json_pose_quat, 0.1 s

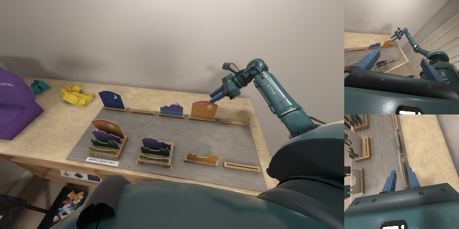R 514 -390 173, 31 56 -77, 87 -49 0, 30. L 398 178 524, 11 -94 -32, -88 -24 40, 110. Base. Head -21 47. Camera 104 -28 604, 64 -24 -73, -35 -94 0
{"right": {"position": [0.514, -0.390, 0.173], "rotation": [0.173, -0.811, -0.474, -0.295], "gripper": 0.030}, "left": {"position": [0.398, 0.178, 0.524], "rotation": [0.471, 0.711, -0.396, 0.341], "gripper": 0.110}, "base": [0.000, 0.000, 0.000], "head": [-0.362, 0.820]}

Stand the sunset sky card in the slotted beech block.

{"right": {"position": [0.513, -0.390, 0.170], "rotation": [0.172, -0.812, -0.474, -0.294]}, "head": [-0.361, 0.817]}
